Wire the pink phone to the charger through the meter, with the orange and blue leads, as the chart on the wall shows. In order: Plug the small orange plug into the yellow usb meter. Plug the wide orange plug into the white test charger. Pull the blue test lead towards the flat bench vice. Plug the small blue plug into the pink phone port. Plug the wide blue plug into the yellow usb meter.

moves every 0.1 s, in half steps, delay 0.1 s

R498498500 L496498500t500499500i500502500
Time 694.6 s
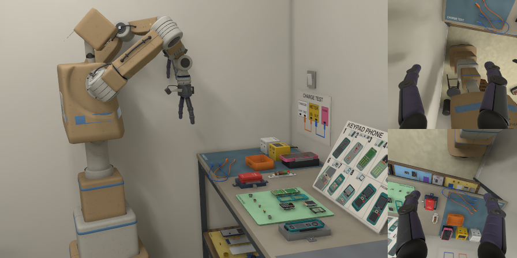C512 R487576651500600500462500593126t500426646i500574647e475488600 L469537741500600500538500407126t500575646i500426647e412477732

Lt500499499i500513501
Lt500485504i500527504
Lt500469507i500545503
Lt500469506i500542499
Lt500475502i500530496
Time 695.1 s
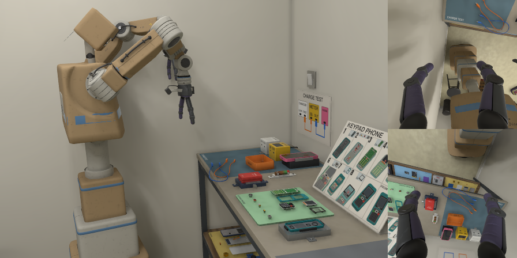C512 R487576651500600500462500593126t500426646i500574647e475488600 L469537741500600500538500407063t500547652i500468650e412477731

Lt500484499
Lt500488498
Lt500488497
Lt500487495
hold
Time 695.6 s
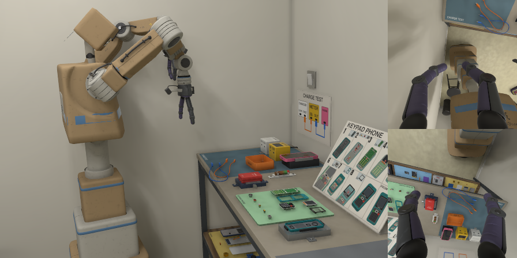C512 R487576651500600500462500593126t500426646i500574647e475488600 L469537741500600500538500407025t500524649i500482647e412477731

Lt500495497
hold
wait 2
L494500499
L492498499
L492498501
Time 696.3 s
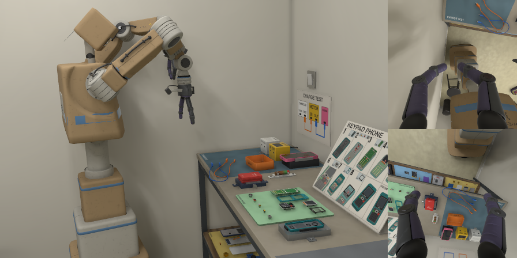C512 R487576651500600500462500593126t500426646i500574647e475488600 L468537741500600500538500407020t500518646i500482646e412477732

hold
hold
hold
B501498499
B503494495
B507487489
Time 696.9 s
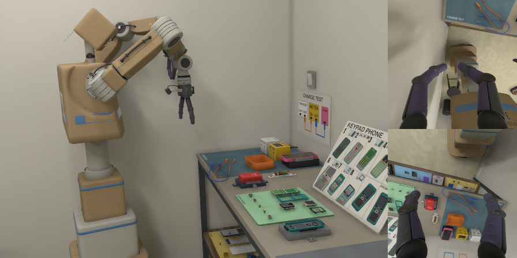C512 R487576651500600500462500593126t500426646i500574647e476488598 L469537741500600500538500407020t500518646i500482646e413477731

B511480484
B515473478
R501498494 B518467473
B521461468
B524454464
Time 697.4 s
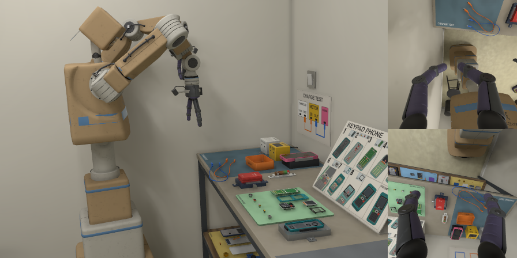C512 R499576633500600500470500595126t500426646i500574647e484488579 L487537724500600500530500405020t500518646i500482646e433477717

B526450461
B528445456
B530442453
L497498494 B531440452
B532438450
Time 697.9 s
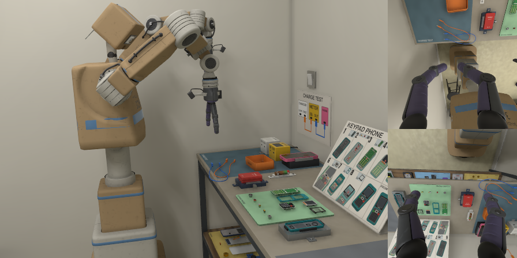C512 R517576593500600500485500599126t500426646i500574647e494488542 L520537685500600500515500401020t500518646i500482646e466477686

B533435448
B532436449
B533434448
B532438450
B531440452
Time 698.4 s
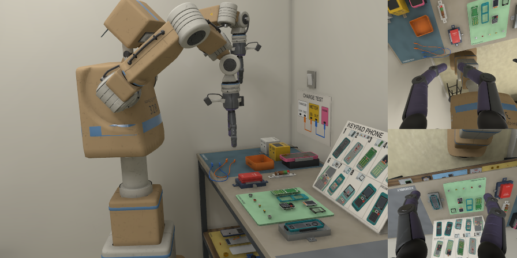C512 R530576542500600500504500600126t500426646i500574647e497488496 L550537632500600500496500400020t500518646i500482646e497477643

B529443455
B528446457
B526450460
B523456464
B520461469
